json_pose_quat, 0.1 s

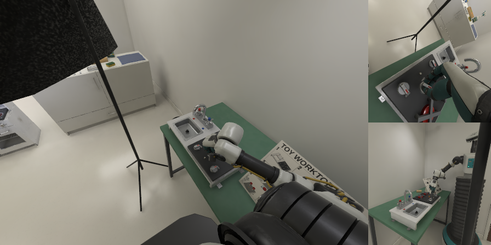R 336 -369 953, -13 -28 -95, 93 29 -22, 8, tips 15 34 125, 24 56 126, 6 57 125, -10 43 56, -22 42 51. Base. Head -30 44. Camera 61 -47 1551, 62 -36 -70, -50 -87 0
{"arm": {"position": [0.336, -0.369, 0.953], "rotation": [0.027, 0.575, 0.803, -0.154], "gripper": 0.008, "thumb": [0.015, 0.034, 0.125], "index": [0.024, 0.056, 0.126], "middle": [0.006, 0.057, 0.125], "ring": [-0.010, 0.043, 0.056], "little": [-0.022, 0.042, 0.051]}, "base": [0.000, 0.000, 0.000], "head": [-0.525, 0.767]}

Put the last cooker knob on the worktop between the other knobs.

{"arm": {"position": [0.347, -0.360, 0.944], "rotation": [0.019, 0.632, 0.769, -0.092], "gripper": 0.000, "thumb": [0.017, 0.045, 0.122], "index": [0.022, 0.049, 0.123], "middle": [0.006, 0.054, 0.124], "ring": [-0.010, 0.042, 0.056]}, "head": [-0.523, 0.767]}
